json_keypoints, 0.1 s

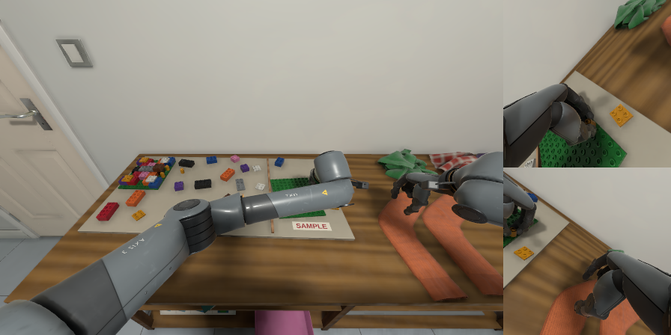R 509 -426 106, 1 0 -100, 99 -12 0, 26, tips 17 17 124, 26 75 124, 6 44 75, -13 40 67. L 590 -212 45, 0 2 -100, -97 23 1, 8, tips 17 -33 123, 25 -58 124, 6 -56 125, -14 -43 57. Base. Head 3 38. Camera 137 4 506, 79 4 -61, 5 -100 0
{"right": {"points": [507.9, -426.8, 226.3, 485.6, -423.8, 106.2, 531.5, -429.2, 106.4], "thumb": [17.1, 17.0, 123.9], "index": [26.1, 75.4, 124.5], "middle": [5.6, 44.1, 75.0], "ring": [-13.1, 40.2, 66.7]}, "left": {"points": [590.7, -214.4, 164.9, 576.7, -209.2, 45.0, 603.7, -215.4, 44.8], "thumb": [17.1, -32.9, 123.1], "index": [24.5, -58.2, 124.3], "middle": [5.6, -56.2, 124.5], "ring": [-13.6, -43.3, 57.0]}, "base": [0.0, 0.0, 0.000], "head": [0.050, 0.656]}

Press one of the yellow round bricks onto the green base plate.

{"right": {"points": [508.0, -426.8, 226.2, 485.5, -423.8, 106.1, 531.8, -429.2, 106.3], "thumb": [17.1, 16.7, 123.9], "index": [26.1, 75.6, 124.5], "middle": [5.6, 44.1, 75.3], "ring": [-13.1, 40.2, 67.0]}, "left": {"points": [592.8, -213.5, 162.7, 582.5, -209.1, 42.8, 602.0, -213.6, 42.6], "thumb": [17.2, -39.5, 121.3], "index": [24.5, -55.0, 123.4], "middle": [5.6, -51.9, 122.8], "ring": [-13.4, -42.7, 56.3]}}
